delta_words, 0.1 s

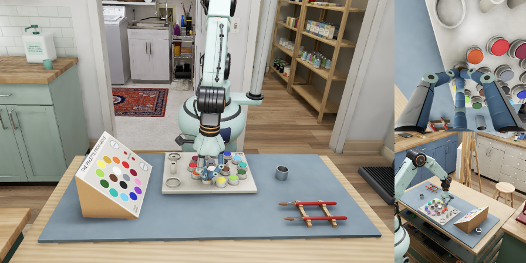R 47 531 742, 0 100 -1, 58 1 82, 3, tips 0 -12 146, 8 4 145, -7 4 145. Base. Camera 591, 1 45 89, 100 -3 0

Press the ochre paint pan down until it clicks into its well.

R down 10 away 1 tipaway 0 open 5t500500500i503502502m496502503 B500500500
